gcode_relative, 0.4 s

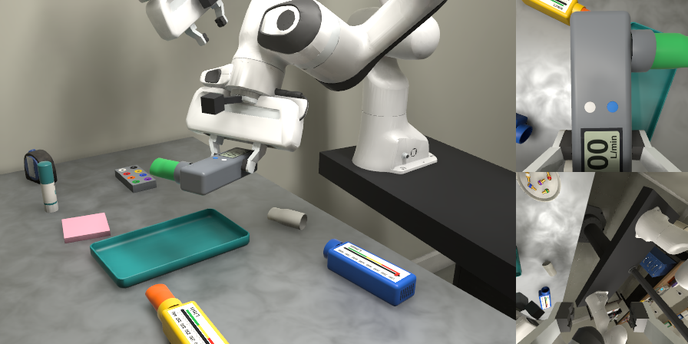R 541 -299 319, -50 8 -86, -79 -46 42, 52. L 613 -32 150, 43 28 -86, 54 -84 -1, 46. Camera 927 723 462, -40 -84 -38, -90 43 0

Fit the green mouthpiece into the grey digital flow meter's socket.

T1 G91 G1 X-8.7 Y-14.5 Z3.8
T2 G91 G1 X55.5 Y-33.8 Z-58.2 A-2.5 B4.2 C2.1 S35.7
